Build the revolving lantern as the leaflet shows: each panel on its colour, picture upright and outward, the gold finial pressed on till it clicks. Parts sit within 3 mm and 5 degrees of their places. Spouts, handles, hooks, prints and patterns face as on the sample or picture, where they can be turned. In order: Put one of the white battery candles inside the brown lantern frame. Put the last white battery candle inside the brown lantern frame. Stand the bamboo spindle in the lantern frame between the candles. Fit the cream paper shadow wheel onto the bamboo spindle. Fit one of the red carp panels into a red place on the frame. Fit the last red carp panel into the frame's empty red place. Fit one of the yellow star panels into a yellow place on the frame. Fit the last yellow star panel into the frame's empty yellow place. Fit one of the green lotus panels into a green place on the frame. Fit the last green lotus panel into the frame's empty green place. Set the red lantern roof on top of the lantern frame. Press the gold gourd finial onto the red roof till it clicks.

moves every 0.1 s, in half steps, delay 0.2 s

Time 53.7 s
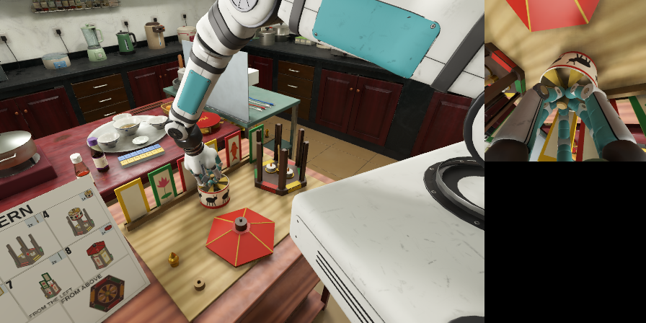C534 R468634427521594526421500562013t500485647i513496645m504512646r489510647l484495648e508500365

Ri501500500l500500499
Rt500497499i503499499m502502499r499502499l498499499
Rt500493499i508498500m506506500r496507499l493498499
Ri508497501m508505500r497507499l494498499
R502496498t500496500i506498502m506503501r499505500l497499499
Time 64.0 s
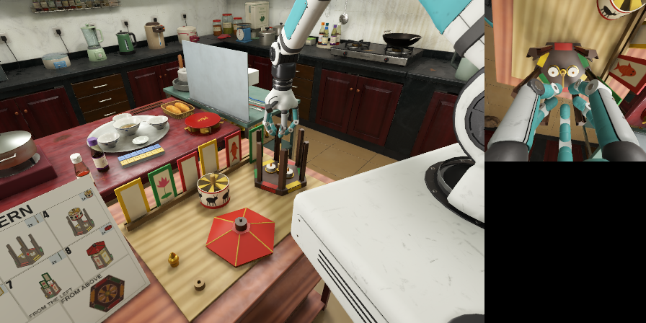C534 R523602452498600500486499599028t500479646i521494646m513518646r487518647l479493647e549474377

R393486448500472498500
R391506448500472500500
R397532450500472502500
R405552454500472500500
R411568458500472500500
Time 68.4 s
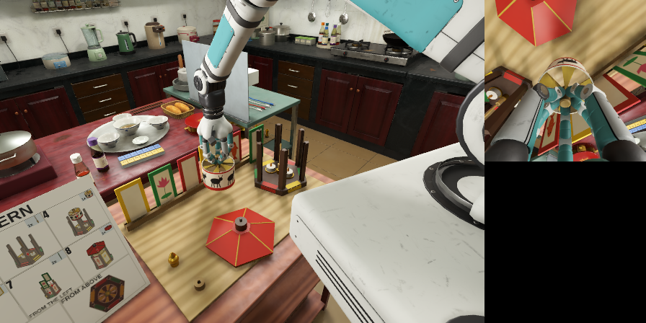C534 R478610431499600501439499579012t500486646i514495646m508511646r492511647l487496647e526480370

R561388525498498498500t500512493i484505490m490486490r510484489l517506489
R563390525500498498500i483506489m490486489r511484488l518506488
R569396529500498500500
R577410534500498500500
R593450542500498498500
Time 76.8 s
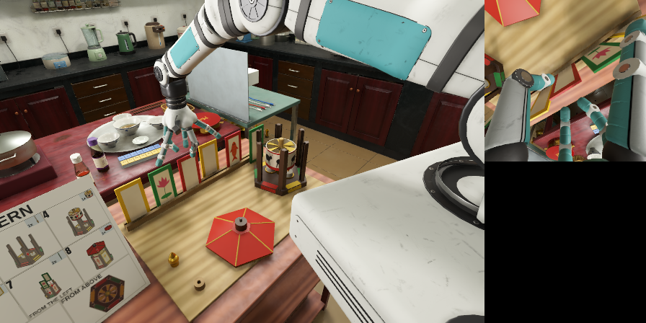C534 R448611438500600500431500572045t500462647i613464629m516522647r485521647l388463629e512504371

Rt500512500m497496499r503496499
Rt500512500
Rt500502499m497496499r502497499
Rt500509495i498501502m494491495r506491495l502501502
Rt500502500i500499500m500500501r500500501l499500500
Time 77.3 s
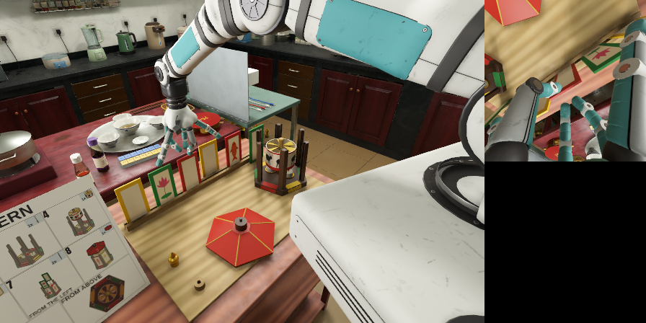C534 R448611438500600500431500572024t500478647i613464629m511515646r489515646l388463629e512504371

Rt500504499i499500500m499499499r501498499l500500501
Rt500509496i498501502m496494496r504494496l503501503
Rt500499501i501500499m502503501r498503501l501500500
R504500500t500499501m501501501r499501501
R504508500t500494504m504506504r496506504
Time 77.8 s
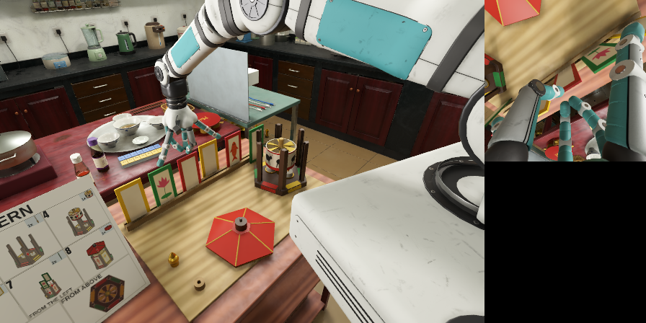C534 R448611438500600500431500572009t500486643i610465632m507509643r493509643l391464633e512504371

R504520498t500498502i503499497l498499498
R504528498500502500500m502503501
R504530500
R502526500
R504522500l496499496
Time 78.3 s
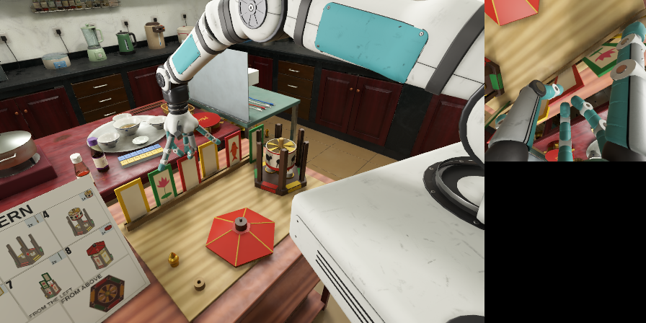C534 R448617438500600500432500573022t500481647i611464631m511515646r489515647l392465634e512508372

R504512498
hold
hold
hold
Rt500504500i502499498m498498500r503497500l495499495
R502500500t500505500m497496500r503496500
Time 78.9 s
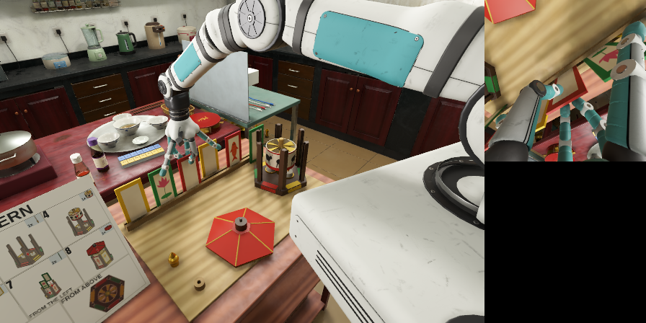C534 R448620438500600500432500573022t500481647i611464631m511515646r489515647l392465634e511510373

Rt500505500r504495500
R504500498t500505500m497496500r504495500
R504500498t500505500m497496500r504495500
Rt500505500m497496500r504495499
Rt500506500m497496500r505494502
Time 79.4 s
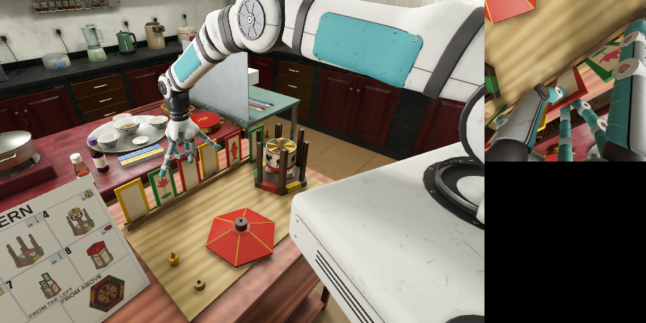C534 R448621438500600500432500573009t500488647i613463629m508511647r493509648l392465633e511511373

Rt500501499m496495499
Rt500500499m495494501r501498497
Rt500504498m497497498r505493495
R502496498t500508497i497501502m496497496r505493495l498499498
R502478498t500508497i496502504l500499500
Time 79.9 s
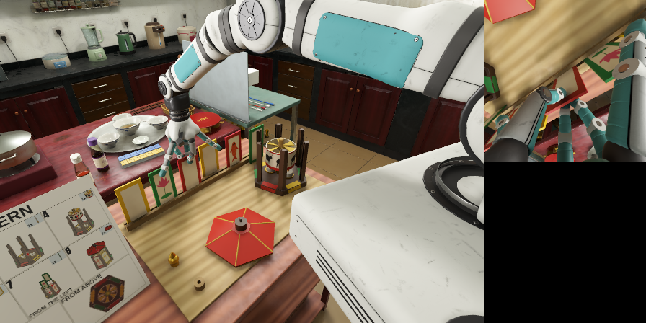C534 R448621438500600500432500573004t500489647i613463629m507507650r494507650l392465633e511511373

R504458498t500506497i495502504l501500501
R510440502500504500500i497501502l501500501
R522430506500510500500
R548424517500522500500i495501503l501501501
R575420526500532500500i494502504l501501501
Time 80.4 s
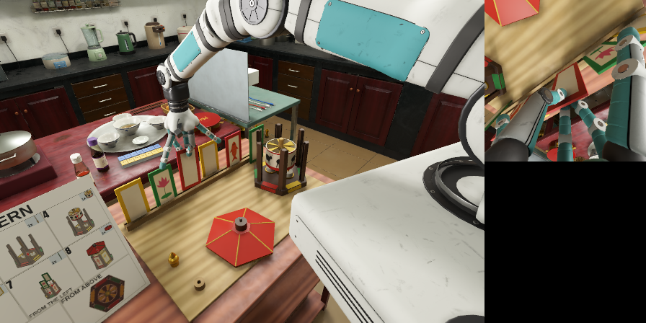C534 R450610439500600500434500575004t500490647i606466635m507508647r494507650l393465635e513502372

R591416532500540500500
R595412532500542500500
R595412532500542500500
R595414532500542500500
R595416532498542500500
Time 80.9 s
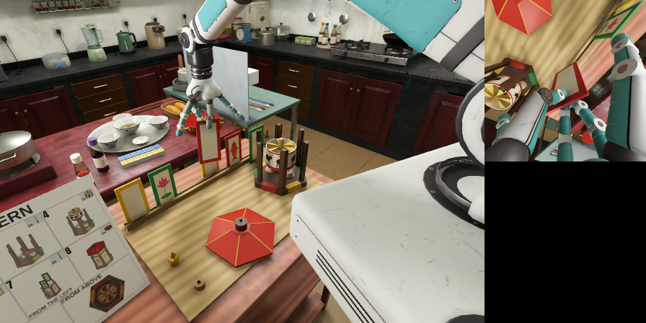C534 R472588447499600501464499593004t500491647i600467639m507508647r494507650l394466635e527481372

R597420532498544498500
R605434536500544498500
R613450540500544500500
R619470542500544500500
R623486543500542500500i499500501r506492495
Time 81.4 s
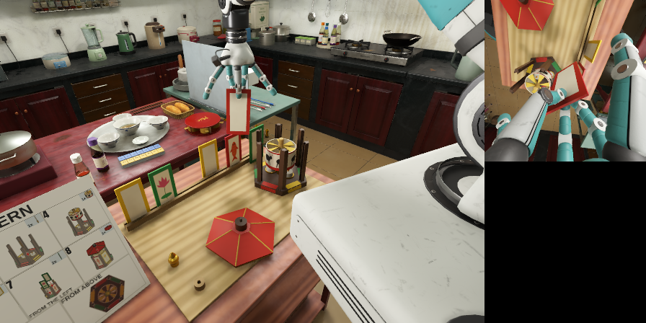C534 R499569457499600500505500600004t500491647i600468639m507508647r494507650l394466635e542470371

R623496543500542498500
R621498543500542498500
R611500540500538500500
R597504532500532500500
R562516519500520500500
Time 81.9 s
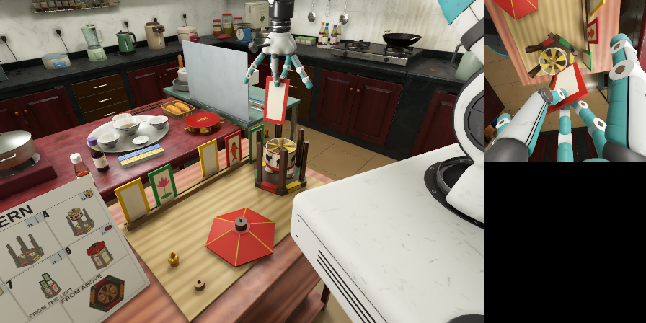C534 R531568469499600500543500590003t500490647i600468639m507508647r494507650l394466635e555470376

R528524507500510498500
R506518502
R500506498
hold
hold
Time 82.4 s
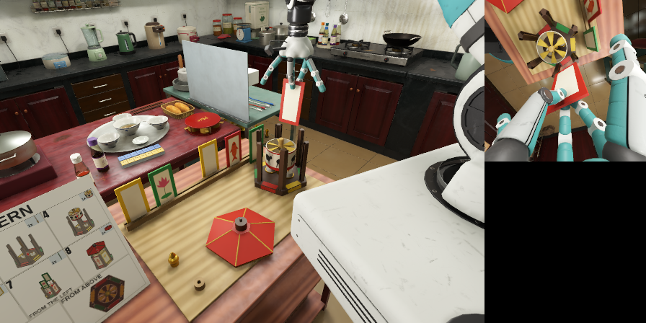C534 R540572472500600500552500586003t500490647i599468640m507508647r494507650l394466635e558473378

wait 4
R500498498
hold
hold
hold
R500504498502496496500
R500508498504492492500t500504498
